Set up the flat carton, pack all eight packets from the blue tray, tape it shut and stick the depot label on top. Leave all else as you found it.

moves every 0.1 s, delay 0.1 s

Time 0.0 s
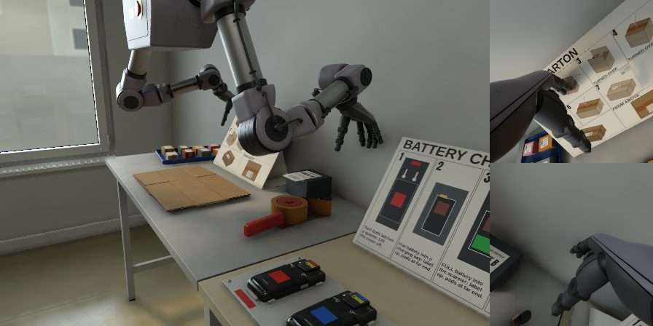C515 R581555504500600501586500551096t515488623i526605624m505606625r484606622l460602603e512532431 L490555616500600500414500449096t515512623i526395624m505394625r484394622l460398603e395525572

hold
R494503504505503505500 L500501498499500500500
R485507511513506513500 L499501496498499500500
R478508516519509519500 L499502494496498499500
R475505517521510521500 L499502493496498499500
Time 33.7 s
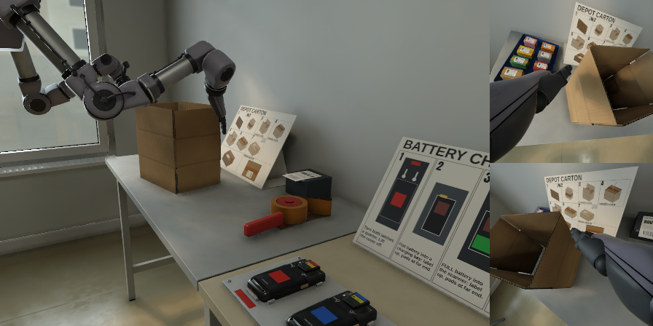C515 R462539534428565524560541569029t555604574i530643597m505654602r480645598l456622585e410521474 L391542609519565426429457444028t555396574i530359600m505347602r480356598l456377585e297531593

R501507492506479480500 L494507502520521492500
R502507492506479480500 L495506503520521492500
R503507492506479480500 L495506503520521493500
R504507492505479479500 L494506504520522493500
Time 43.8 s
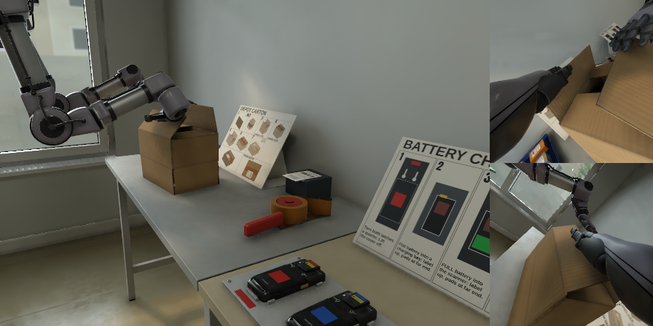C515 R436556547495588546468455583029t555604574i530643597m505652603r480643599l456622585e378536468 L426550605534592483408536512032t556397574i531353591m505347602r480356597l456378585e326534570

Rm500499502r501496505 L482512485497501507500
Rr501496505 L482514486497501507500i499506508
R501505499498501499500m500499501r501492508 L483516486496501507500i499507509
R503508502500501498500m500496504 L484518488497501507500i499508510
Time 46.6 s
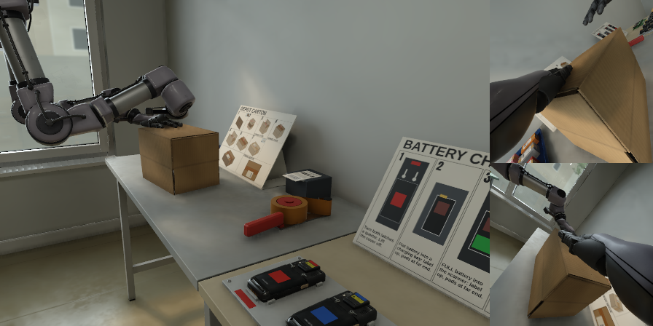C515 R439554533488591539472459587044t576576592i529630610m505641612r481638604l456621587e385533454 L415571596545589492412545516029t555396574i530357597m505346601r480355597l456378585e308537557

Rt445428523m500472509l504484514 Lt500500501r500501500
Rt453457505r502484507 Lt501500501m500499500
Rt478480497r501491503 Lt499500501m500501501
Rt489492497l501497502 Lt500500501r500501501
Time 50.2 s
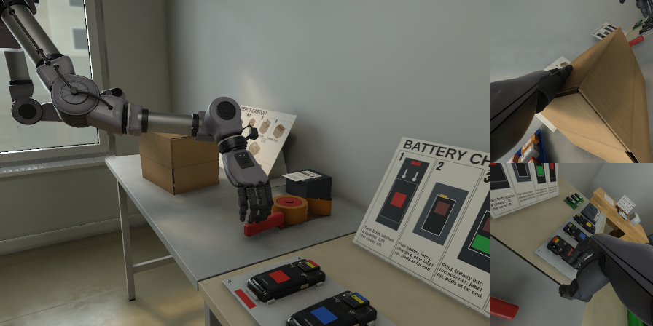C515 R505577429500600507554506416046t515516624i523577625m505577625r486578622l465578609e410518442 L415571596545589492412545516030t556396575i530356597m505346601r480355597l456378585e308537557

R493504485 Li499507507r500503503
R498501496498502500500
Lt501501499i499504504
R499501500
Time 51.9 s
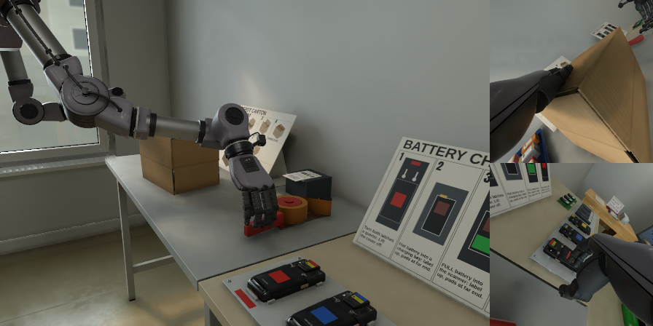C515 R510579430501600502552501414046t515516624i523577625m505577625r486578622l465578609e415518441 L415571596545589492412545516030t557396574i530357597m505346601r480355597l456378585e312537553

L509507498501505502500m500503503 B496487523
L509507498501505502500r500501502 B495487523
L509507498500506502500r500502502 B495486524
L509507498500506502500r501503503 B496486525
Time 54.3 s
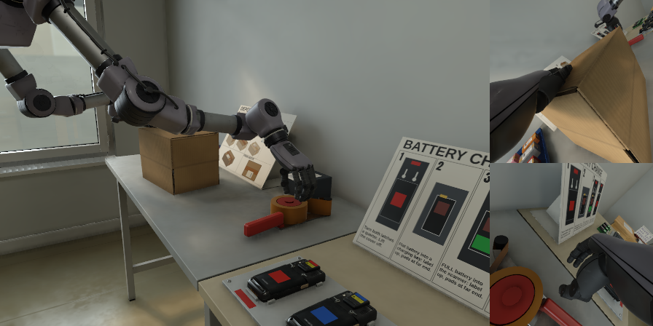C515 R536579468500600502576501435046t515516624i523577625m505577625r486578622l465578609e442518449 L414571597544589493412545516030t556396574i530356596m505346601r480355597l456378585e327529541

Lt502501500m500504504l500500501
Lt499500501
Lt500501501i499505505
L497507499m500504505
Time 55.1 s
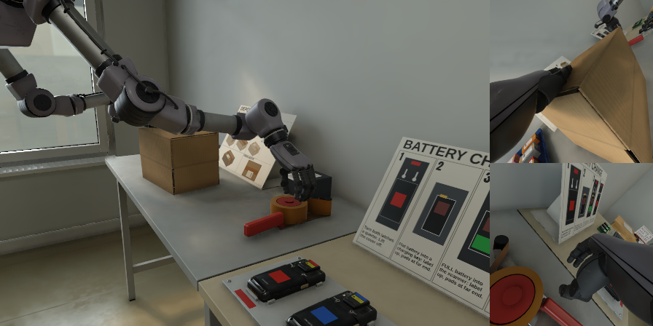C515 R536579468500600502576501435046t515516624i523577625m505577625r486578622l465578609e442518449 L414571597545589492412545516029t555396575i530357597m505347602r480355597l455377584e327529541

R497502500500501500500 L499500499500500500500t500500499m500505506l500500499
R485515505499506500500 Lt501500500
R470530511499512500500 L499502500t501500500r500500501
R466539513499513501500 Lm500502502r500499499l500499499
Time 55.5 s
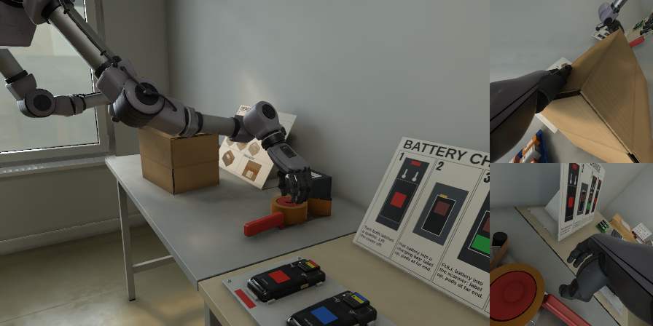C515 R532583469500600501573501431046t515516624i523577625m505577625r486578622l465578609e441519450 L415570597546588492413547516027t555396574i530358599m505349605r480357599l456378586e327529541

R475537509499510500500 Lm500501501
R487534505499505500500 Li499502502m500501501r500498498l500499499
R494531502 Lt501501501m500500501r500498498l500499498
R498520500 Lt500501501
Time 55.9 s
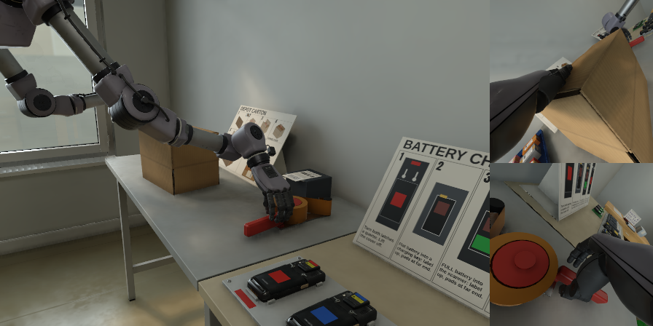C515 R523598473500600500564500423046t515516624i523577625m505577625r486578622l465578609e435523459 L415570597546589492413546516028t556396574i530358599m505348604r480356599l456377585e327529541

R499508500 Li499502502m500500501r500498497
Li499502502m500500499l500499499
Lm499500500
Lt499500500i499502501r500499498l500498498
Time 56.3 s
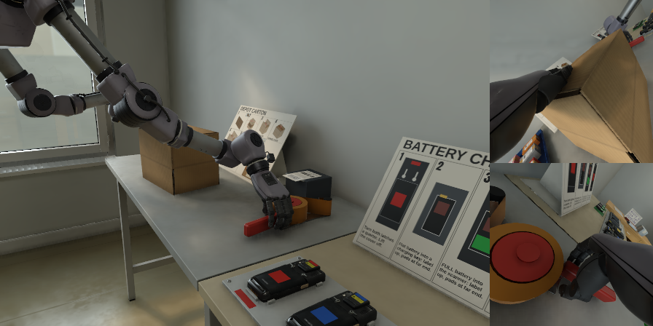C515 R523601473500600500564500423046t515516624i523577625m505577625r486578622l465578609e436522462 L415570597546589492413546516029t555397575i530358598m505348604r480356599l456378586e327529542

L498504499t499499500i499501501m500500499l500498498
Lm500500499r500499498
R499500498 Lm500500499
Lt500500499i499502503m500499498r500499497
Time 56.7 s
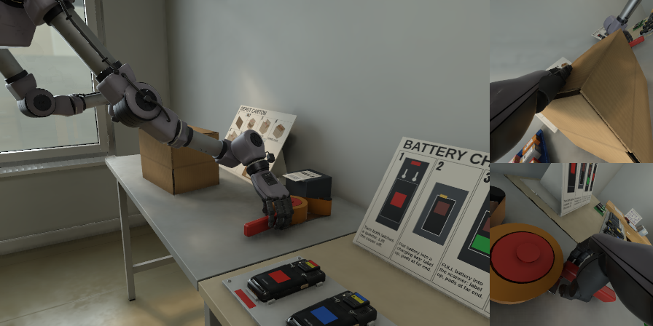C515 R523601473500600500564500423046t515516624i523577625m505577625r486578622l465578609e436522462 L415570597546589492413546516028t555396575i530357597m505348604r480357600l456377585e327529541

Lt501500500i499502502r500498497
Lm500499497r500498496
Li499501501m500499497r500498496
Rt500503500i500497500m500497500r500497500l501498500 Li499502502m500499497r500498495
Rt500505500i500495500m500495500r500495500l501496500 Lm500498495
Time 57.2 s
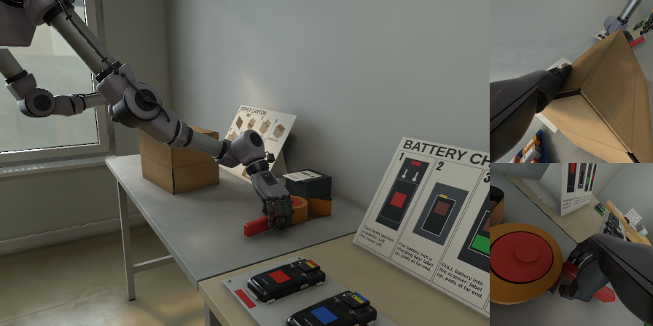C515 R523601472500600500564500423046t515516624i523577625m505577625r486578622l465578609e436522462 L415570597546589492413547516028t555396574i530358597m505348604r480357600l456377585e327529541

Rm500495500l501496500 Li499502503m500498495
Rt500504500i500495500m500495500r500495500l501496500 Lm500499497r500499500
Rt500503500i500495500m500495500r500495500l501496500 Lm500502503r500500502
Rt500503500i500495500m500495500r500495500l501496500
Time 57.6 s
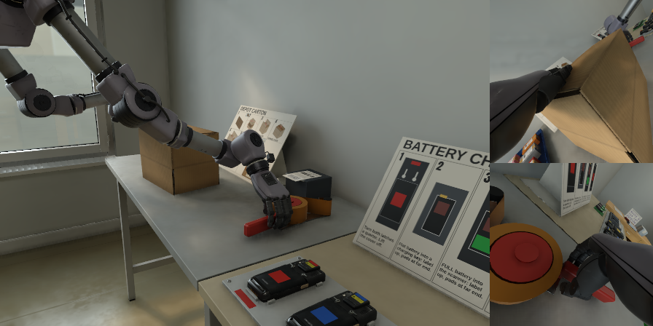C515 R523601472500600500564500423036t515521624i523572625m505572625r487573622l466574609e436522462 L414571597545589492413546516030t555396574i530356596m505345599r480354595l456377585e327529541

Rt500503500i500495500m500495500r500495500l501495500 Li499502503m500502504
Rt500504500i500495500m500495500r500495500l501495500 Lm500500501
Ri500495500m500495500r500495500l501495500 Li499503503m500501502
Rt500504500i500495500m500497500r500495500l501495500 Li499505506m500500501
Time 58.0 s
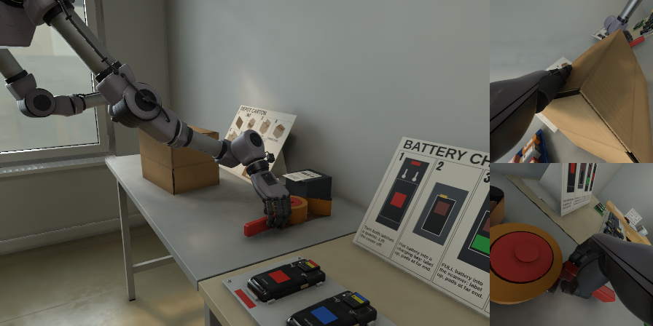C515 R523601472500600500564500423026t515524624i522566625m505566625r488566622l467568610e436522462 L414571597546589492413546516029t555396574i530356596m505347602r480355597l456377585e327529541

Rt500504500i500495500m500501500r500495500l501495500 Lt501501500i499505505
Rt500504500i499495500r500495500l501494500 Li499503503
Ri500497499m500498499r500499500l501494500 Li499506506m500500499
Rt501516495i499491497m500493498r500497499 Lt500500501i499501500m500500499
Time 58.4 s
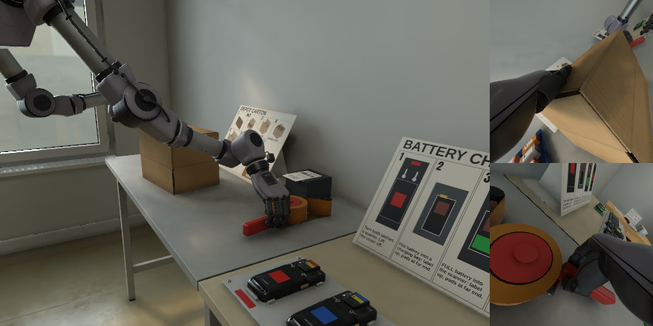C515 R523601472500600500564500423020t515527624i522562626m505565626r488561622l469562610e436522462 L415570597546589492413546516028t555396574i530358599m505347602r480355597l456377585e327529541

Rt503529489i499486494m500490497r500495498 Lt501500500i500500499
Rt504533486i499484493m500491497l500497499 Li500499498
Rt504533486i499482493m500491497l500496499 Lt501500500i500500498
Li500500497
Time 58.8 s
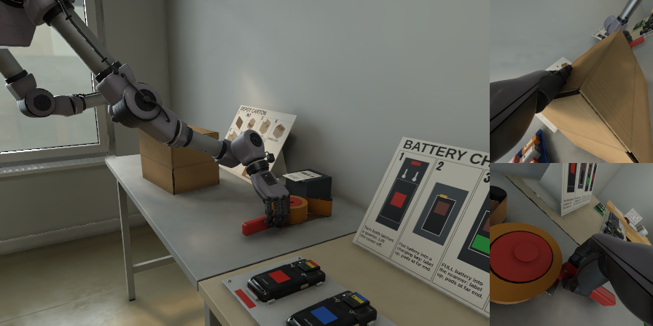C515 R523601472500600500564500423016t515529624i522560625m505561625r488560622l469559610e436522462 L414571597546589492413546516028t555396574i530359600m505347602r480355597l456377585e327529541

R500500499500501500500l500498499 Li500500497
Lt502501500i500500497
Lt501501500i500499497m500500501
Rl499499500 Li499501501
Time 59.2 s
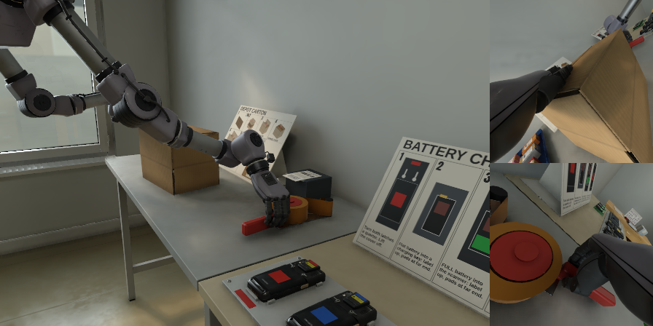C515 R523601472500600500564500423016t515529624i522560625m505560625r488560622l469559609e436522462 L414571597545589492413546516030t556396574i530356594m505346601r480355597l456377585e327529541

R500498499 Lt500501500i499502503
R500489499 Lt500500501i499503504m500502502
R500477499 Lt500499500i499503504m500503503r500501501
R500465500 Lt503501500i499503505
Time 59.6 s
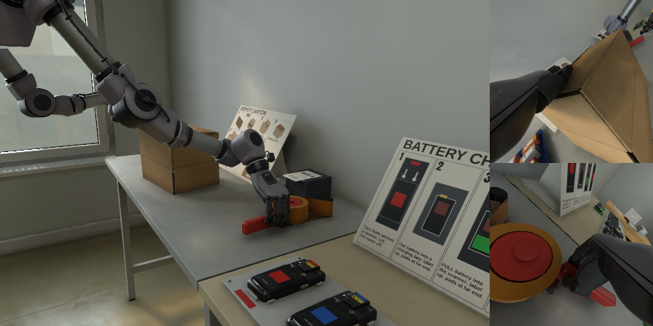C515 R523599472500600500564500423016t515529624i522561625m505560625r488560622l469559609e436523461 L415570597545589492413546516032t556397574i531355593m505345601r480355597l456377585e327529542

R500457500 Lt499500500i499503505m500502501
R501449500 Li499503505m500502502
R501444500
R501442500 Li499503504
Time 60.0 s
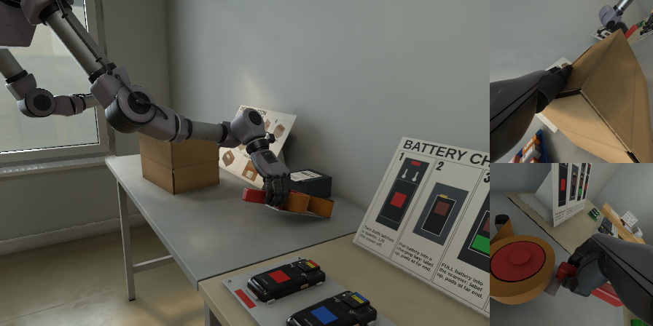C515 R523583472500600500564500423016t516529624i522561626m505560625r488559621l470559609e435523452 L414570597546589492413546516030t556396574i530356595m505346601r480355597l456377585e327529542

R501447500 Lt499499500i499504504m500502502
R501465500 Li499504504
hold
R500498500 Lt499500500i499503504m500502502
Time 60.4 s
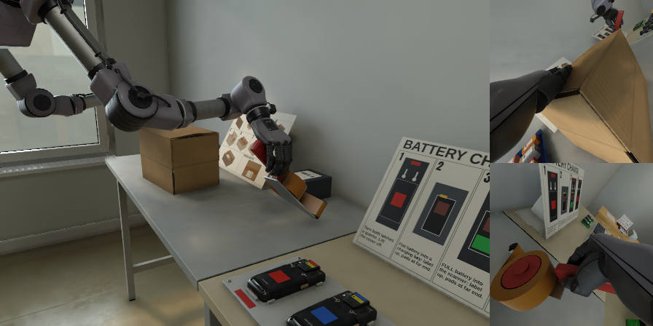C515 R523564472500600500564500423016t515530624i522561626m505561625r488558621l470558609e438521445 L414570597546589492413546516029t556396574i530357596m505347602r480356598l456377585e327529542

Lt501500500m500501502
Lt500501500i499503504
Lm500502502
R501498500 Li499504504m500501502
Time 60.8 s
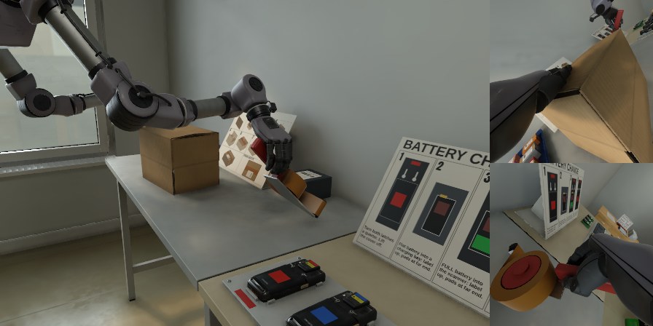C515 R523563472500600500564500423016t515530624i522561626m505561625r488558621l470558609e439521445 L414570597546589492413546516029t555396574i530357597m505347602r480356598l456377585e327529541

Lt499500500m500501501
hold
R500499500501500499500 Lt500499500i499503504m500501501
Ri498481492m500491496r500499500l500499500 Li499503504
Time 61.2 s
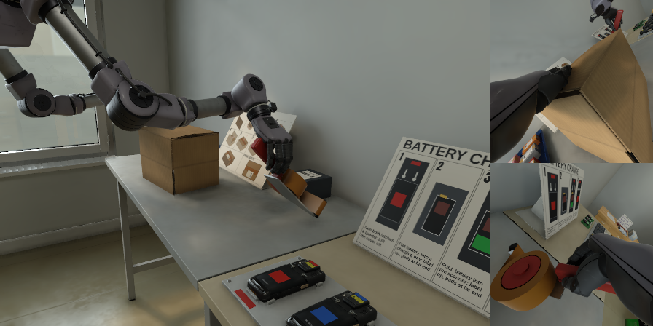C515 R523563472500600500564500423016t515530624i522561626m505561625r488558621l470558609e439520446 L414570597546589492413546516028t554396574i530358597m505348604r480356598l456377585e327529542

Rt504532486r500498501
Rr501488494l502489496 Li499502503m500500499
Rl502489496 Lt500501500m500499498
Rr501490494l502489496 Li499502502m500499498
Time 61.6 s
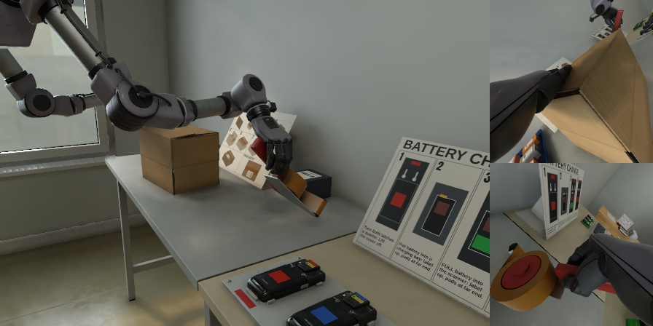C515 R523563473500600500564500423016t515530624i522561626m505561624r488556621l470556609e439521445 L414570597546589492413546516028t555395574i530358598m505348604r480356598l456377585e327529541

Rr500494497l502490495 Lt501501501i499506506m500499498
Rr500495498l502490494 Lt499500501i499502501m500499497
Rt503533486r500496498l502490494 Lt500500501i499500500m500499496
Rm500492498l502491494 Li500499498m500498495
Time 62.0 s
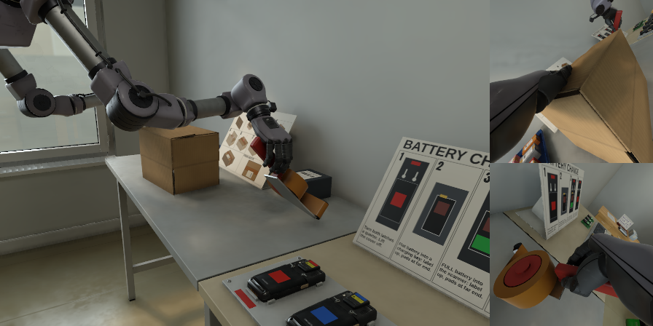C515 R523563473500600500564500423016t516529624i522560625m505560624r489553619l473543603e439521445 L414570597546588492413547516027t555396575i530360601m505349605r480356598l456377585e327529542

Rm500493498r500498499l502491493 Lm500496494
Lt501500500i499500498m500499499
Li499500498
Rl502491493 Li500500497
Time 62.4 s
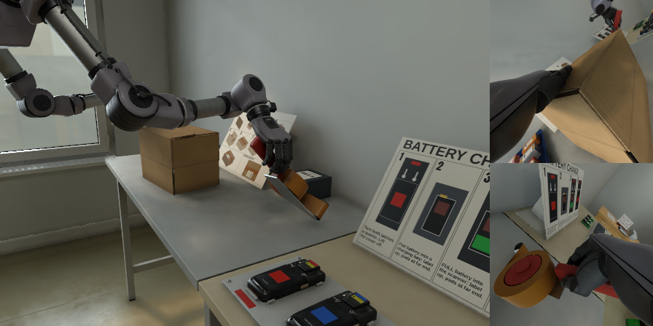C515 R523563473500600500564500423016t517529624i522560625m505559624r489553619l473540601e439521445 L414571597546589492413546516029t555396575i530359599m505345599r480356598l456377585e327529541

Lt502501499
Li499500498
Lt501500499i500500498
Lt500499500i499501501m500500501
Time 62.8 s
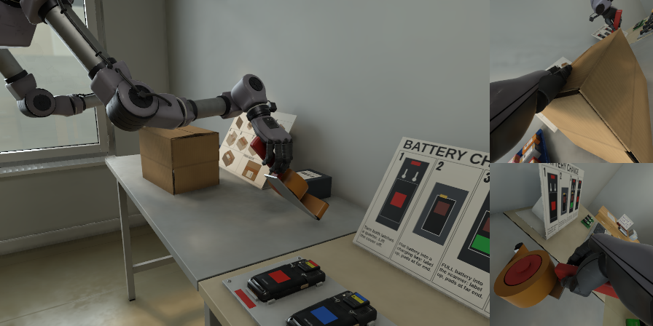C515 R523563473500600500564500423016t517529624i522560625m505559624r489553619l473540601e439521445 L414571597545589492413546516030t555396574i530356594m505346601r480355598l456377585e327529541

Lt502501500i499502502m500500501
Lt500500501i499502504m500501502
R506491500501497497500 L499504499t497500501i499503504
R516476500500492491500 L499506499t493498501i499503504
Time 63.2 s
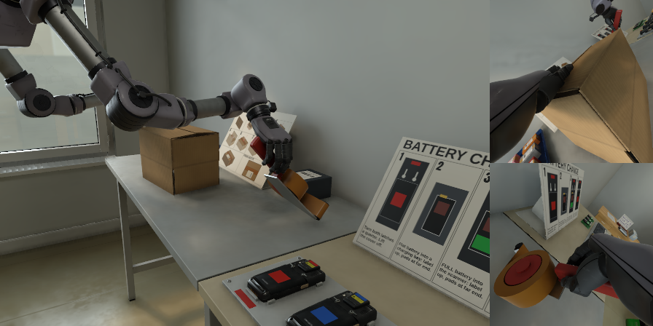C515 R523563473500600500564500423016t517529624i522560625m505559624r489553619l473540601e439521445 L414571597546589492413546516031t558397574i531355593m505345601r480355597l456377585e327529541

R527466501500487485500 L500509499i499503504
R532468504499482482500 L500509499t499499500i499503504
R532471507498479480500 L499509499t499499500i499503504
R530471510497478479500 Lt503501500i499503504
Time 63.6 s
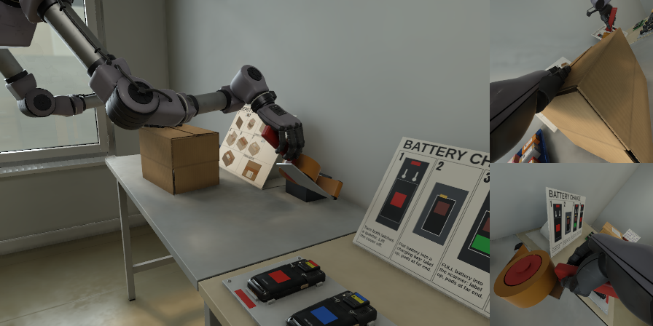C515 R533553474517599500575488435016t517529624i522560625m505559624r489553619l473540601e440519440 L415571597546588492413547516029t551395575i530356595m505345601r480355597l456377585e327529542

R525470514497477479500 Li499503504
R520469517496476481500 Lt503501500i499502503
R514470519495476482500 Lt504502500i499502503r500501502
R510470522494476482500 Lt504502500i499504505m500502502
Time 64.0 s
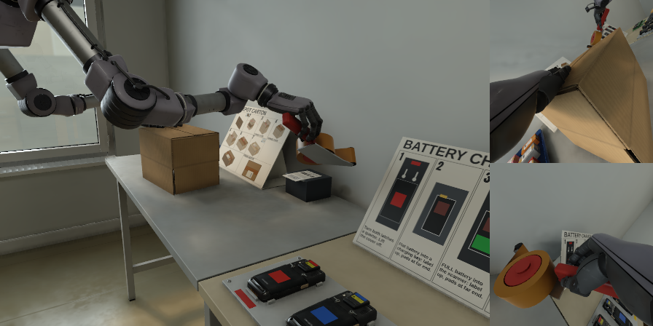C515 R544541479542591505585463462016t517529624i522560625m505559624r489553619l473540601e440517433 L415572597546588491413547516029t552395574i530356596m505346601r480355597l456377585e327529542

R505472525493475483500 Lt505502500i499504505
R500473526492474484500 Lt506502500i499504504m500502502
R495475527492474484500 Lt505502500i499503504m500502502
R490479528492474485500 Lt504502500
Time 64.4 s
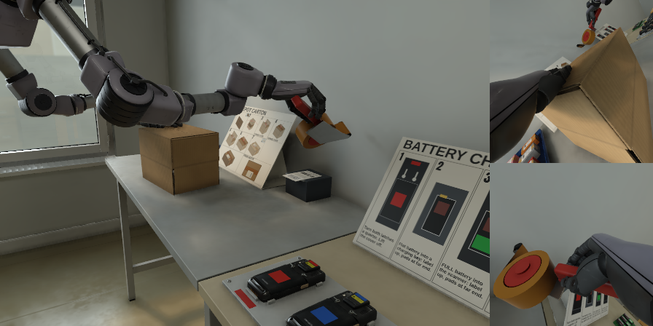C515 R548529489559580513581441497016t517528624i522560625m505559624r489553619l473540601e441515427 L415571597546589491413546516029t555396574i530357597m505346602r480355597l456377585e327529542

R485482529491474486500 Li499503504m500502502
R481485529491474487500 Li499502502m500502502r500501501
R477489528490474488500 Lt503501500i499502502r500501500
R474493527489474489500 Lt504502500i499502502r500501500
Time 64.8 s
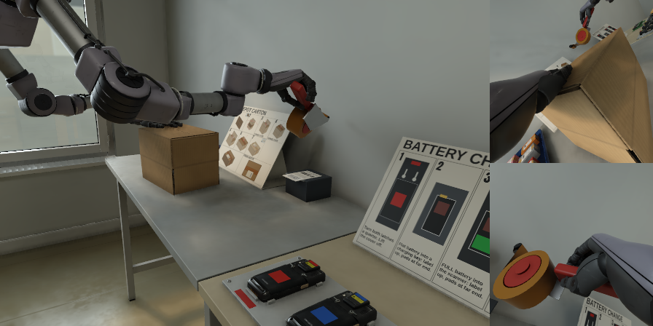C515 R543521502567570525562428532016t517528624i522559625m505559624r489553619l473540601e441512422 L415571597546588491413547516029t556396574i530357597m505347602r480355598l456377585e327529542

R471497524489474490500 Lt503501500i499503503m500502502r500501499
R469500522489473491500 Li499503503r500500499
R467503519488473491500e500493490 Li499503503m500502502r500500498
R466503517489474491500 Lm500502503r500500498
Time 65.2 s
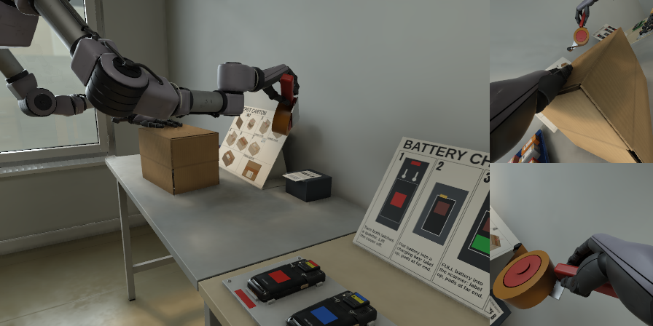C515 R531519512566565538534429562016t517528624i522559625m505559624r489553619l473540601e442508416 L415571597546588491413547516029t557397574i530357597m505347602r480356598l456377585e327529542

R464503516491474490500 Lt501501500i499502502m500503503r500499496
R462505512490474490500 Li499502502m500502503r500498495
R459507510490473491500 Lt500500501m500502502r500498495
R456509506490472492500 Lt503501501i499502503r500499499
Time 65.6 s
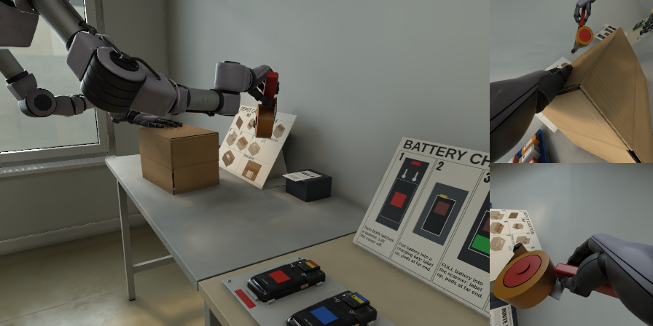C515 R517521519559563551498438579016t517528624i522559625m505559624r489553619l473540601e442505412 L415571597546588491413547516029t556396574i530357597m505347602r480355596l456377585e327529542

R454512502490472492500 Li499503503m500502502
R453514498490472493500 Lt500501500i499502503r500501503
R454516495490473494500 Lt501501500i499503503r500502503
R460515493490477496500 Lt499500500
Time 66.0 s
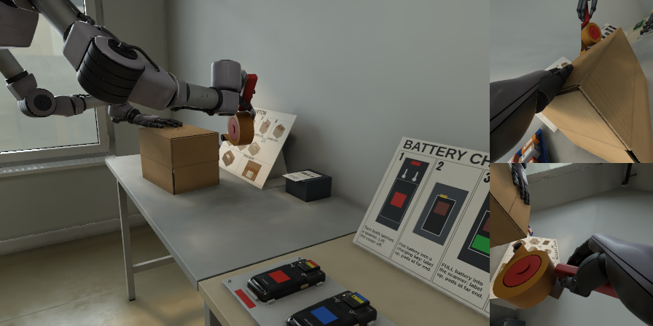C515 R498526521545565562460453579016t517528624i522560625m505559624r489553619l473540600e443501408 L415571597546589492413547516030t557397574i530357597m505347602r480354595l456377585e327529542

R469512492492483497500
R484506494496491499500 Lt501500500i499502503
Lt501500500i499502503
R500500499 Li499502503
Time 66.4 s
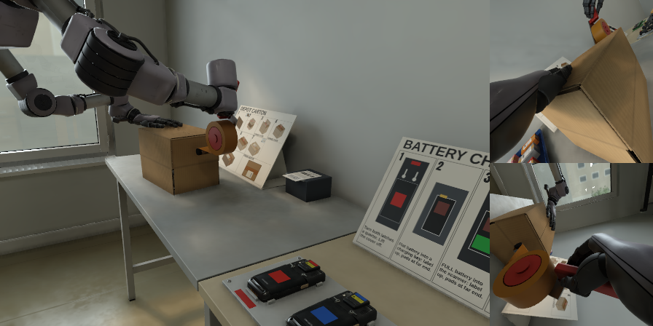C515 R485531519534569564440463571016t517528624i522560625m505559624r489553619l473540600e443498406 L415571597546589491413546516029t555396574i530357597m505347602r480355597l456377585e327529542

Li499502502r500501501
Li499503503
R499499501 Lr500501502
R490500511500501501500 Lt499501501m500502503
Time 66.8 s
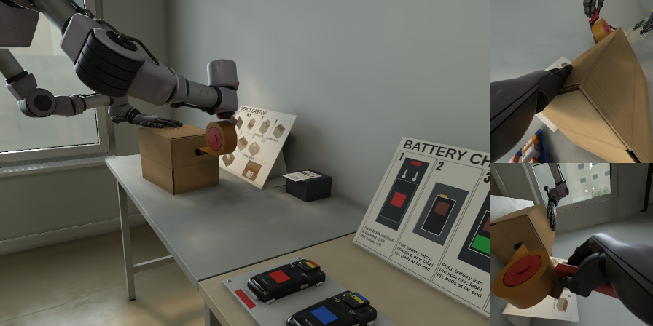C515 R485531519533569564440463571016t517528624i522560625m505559624r489553619l473540600e443498406 L415572597546589492413547516029t556396574i530357597m505347602r480355597l456377585e327529542

R480500523500503501500
R478500524 Lr500500501
R485499517 Lt502501500i499502502r500501501
R493499507 Lt503501500i499502502m500503503r500503503
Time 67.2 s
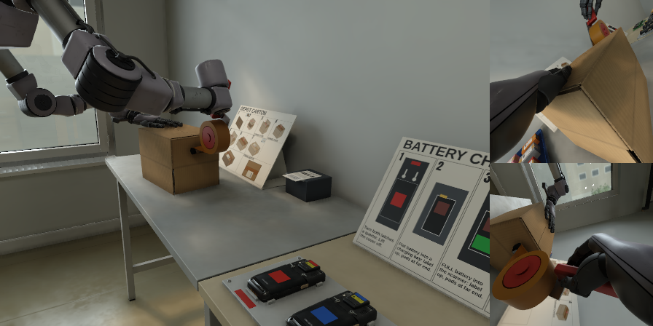C515 R478531527535569563442463573016t516527624i521558625m505558624r489552619l473540600e440505410 L415571597546589491413546516029t554396575i530357597m505347602r480355597l456377585e327529542

Li499502502r501504505
R497499500i499486494 Lt503501500m500502502r500500499
Lm500501501
hold
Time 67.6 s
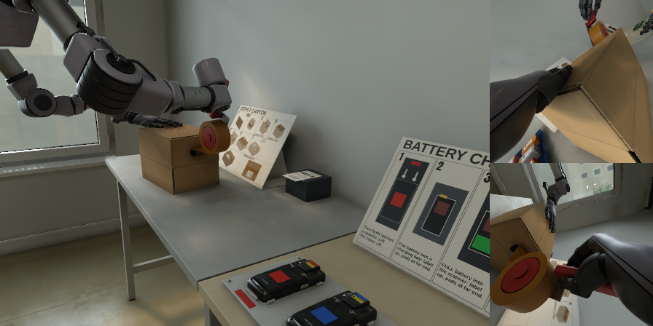C515 R477531528535570562442464573016t515526625i521557624m505557623r489552619l473540600e440507412 L415571597546588491413547516029t555397574i530358597m505347603r480356598l456377585e327529542

R497499502t504536486 Lt501500500m500501501r500500499
R495499504 Lt500500499i499502502
Lt499500500i499502502r500501501
R497499502 Lt496499500i499502503r500499500
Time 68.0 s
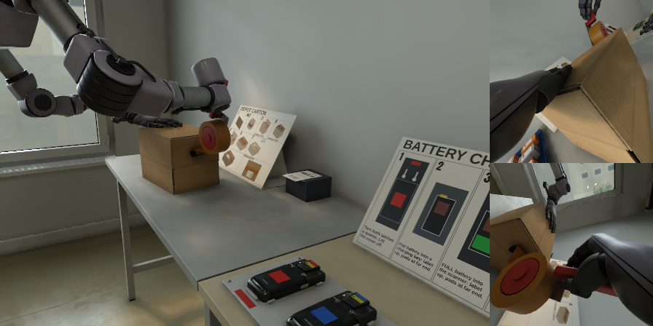C515 R476531529536570562441465573016t515525625i521556624m505557623r489552619l473540600e440507412 L415572597546588491413547516029t555396574i530357597m505346602r480355596l456377585e327529542

Li499503503
Li499502503r500501502
Lt498499501i499502503r500501501
R498493501 Lt498499501i499502503
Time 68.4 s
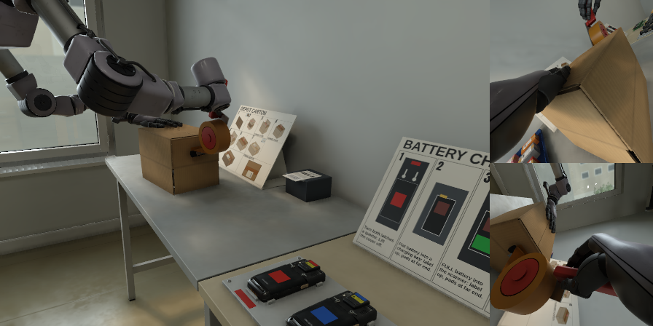C515 R476531529536570562441465573016t515525625i521556624m505557623r489552619l473540600e440508413 L415572597546588491413547516028t552395574i530357597m505346602r480355597l456377585e327529542

R497486501502499502500 Lt497499501i499502503
R497480502502499501500 Lt499501500i499501501r500501501
R497479502501500501500 Lt498500500i499501501m500502502
R498480502 Lt501501500i499502503
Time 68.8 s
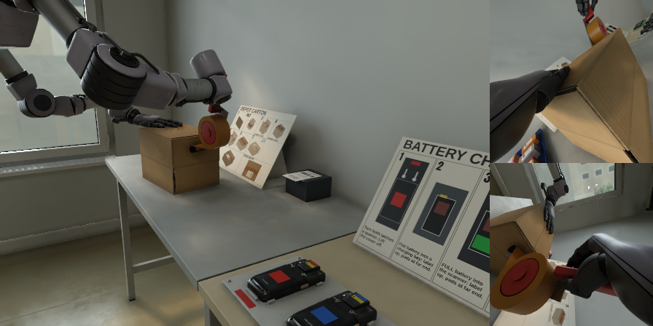C515 R476526529536570562441466573016t515525625i521556624m505557623r489552619l473540600e442505412 L415571597546588492413547516028t549394575i530357597m505346602r480355597l456377585e327529542

R498480501 Lt502500500i499501502
R497480501502499502500 Li499501501
R497480502501499501500 Li499501501r500501501
R497481504 Lt503502500i499501501
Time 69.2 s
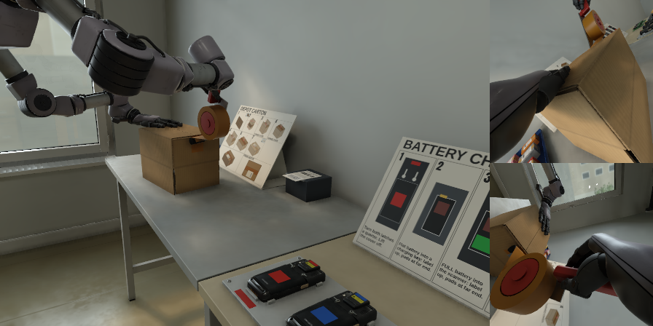C515 R476518530536570561441467573016t515525625i521556624m505557623r489552619l473540600e446498410 L415572597546588491413547516028t551394574i530357597m505347602r480355597l456377585e327529542

R495480505501500500500 Li499502502
R491483510499500499500 Lt504502500i499501500m500502502
R489487513496500497500 Lt502501500i499501500
R491491511 Li499501500
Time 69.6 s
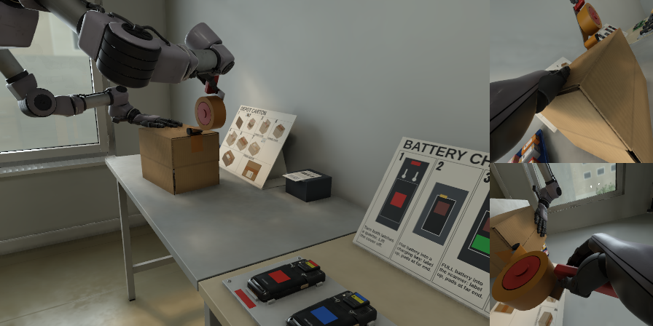C515 R473511533538571560440470574016t516527624i521558625m505558624r489552619l473539600e450495411 L415571597546588491413547516028t551395574i530357598m505347602r480355597l456377585e327529542

Lt501500500i499501499m500502502
R499499499 Lt501500500i499500498m500502503
Lt499500500i500499497
R500500499 Li500498496
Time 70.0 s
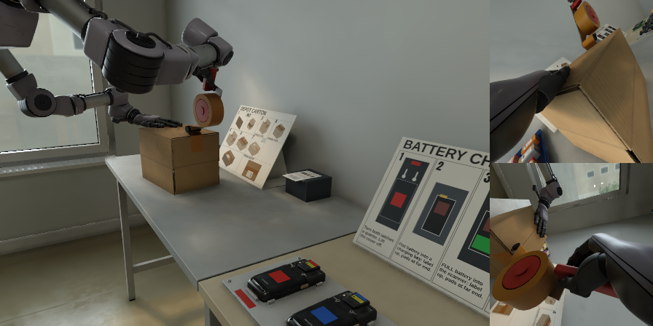C515 R472510535539572558440472575016t516527624i521558625m505558624r489552619l473539600e450498415 L415571597546588491413547516028t551395574i530357597m505347602r480355597l456377585e327529542

R502504496500502501500 Lt499500500i500498495m500502502
R504509493500503502500 Lt500500501i500497494
R504511494500503502500 Li500497494m500502502
R502510496 Li500501501r500501502
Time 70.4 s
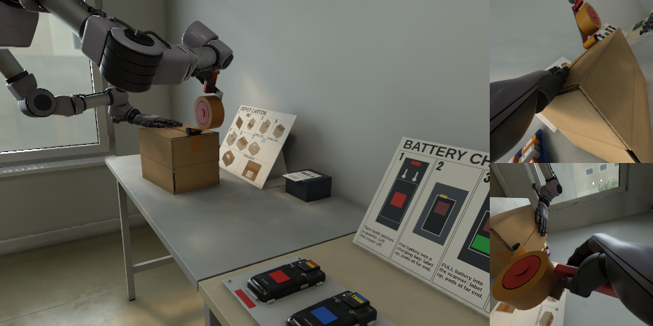C515 R473513533539572557442471576016t516527624i521558625m505558624r489552619l473539600e450497414 L415571597546589492413547516029t549394574i531355593m505346601r480355597l456377585e327529542

R501509497
R501509497 Li499504506
R496506505 Lt501500500m500503503r500502503
R488503514498500499500r500498499 Li500501502r500503504
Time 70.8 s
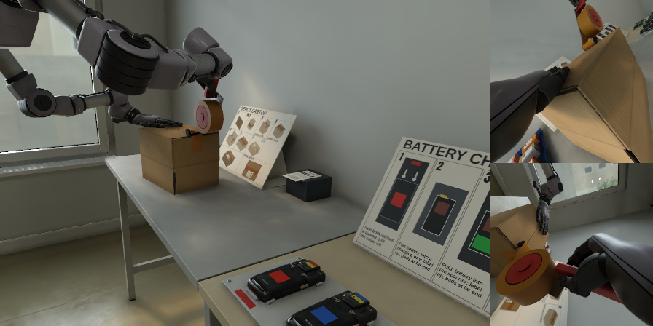C515 R473516533539572558443470576016t518528624i522560625m505558624r489552618l474537599e448498412 L415572597545589492413546516028t549394575i530356596m505346601r480355597l456377585e327529542

R483500520r500495497 Lt502500499r501504504
R483499520r501494496 Lt503501499i500501502r500502501
R484500520r500494497l501496496 Lt503501499m500503504r501504503
R483501520 Lt503501500r500501501
